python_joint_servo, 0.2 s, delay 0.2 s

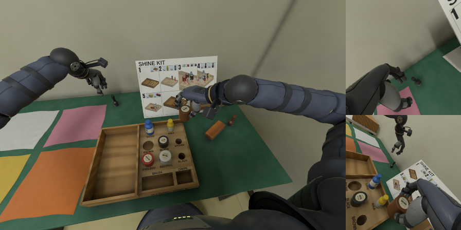R joints 78 66 -72 138 60 -57 42, 447 -135 188, 20 14 -97, 78 58 24, 42, tips 15 15 124, 24 72 125, 6 72 125, -10 43 56, -22 42 51. L joints 84 39 -76 81 60 -71 41, 687 220 166, -1 0 -100, -100 2 1, 43, tips 15 -18 125, 24 -76 125, 6 -75 125, -10 -40 67, -21 -40 59. Torso joints 633. Base. Head -12 49. Camera 127 -17 542, 65 -14 -75, -21 -98 0
right.servo_j([1.359, 1.151, -1.258, 2.411, 1.040, -1.002, 0.738])
right.gripper.move(0.042)
right.move_thumb(0.015, 0.015, 0.124)
right.move_index(0.024, 0.072, 0.125)
right.move_middle(0.006, 0.072, 0.125)
right.move_ring(-0.010, 0.043, 0.056)
right.move_little(-0.022, 0.042, 0.051)
left.servo_j([1.473, 0.687, -1.325, 1.406, 1.055, -1.242, 0.720])
left.gripper.move(0.043)
left.move_thumb(0.015, -0.018, 0.125)
left.move_index(0.024, -0.076, 0.125)
left.move_middle(0.006, -0.075, 0.125)
left.move_ring(-0.010, -0.040, 0.067)
left.move_little(-0.021, -0.040, 0.059)
torso.move(0.633)
base.move(0.000, 0.000, 0.000)
head.move(-0.213, 0.849)

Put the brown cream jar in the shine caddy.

right.servo_j([1.380, 0.835, -1.291, 2.430, 0.867, -1.223, 0.985])
right.gripper.move(0.027)
right.move_thumb(0.016, 0.031, 0.122)
right.move_index(0.023, 0.065, 0.124)
right.move_middle(0.006, 0.065, 0.123)
right.move_little(-0.021, 0.042, 0.051)
left.servo_j([1.464, 0.631, -1.325, 1.291, 1.043, -1.203, 0.682])
left.move_index(0.024, -0.075, 0.126)
left.move_middle(0.006, -0.075, 0.126)
left.move_little(-0.021, -0.039, 0.059)
torso.move(0.630)
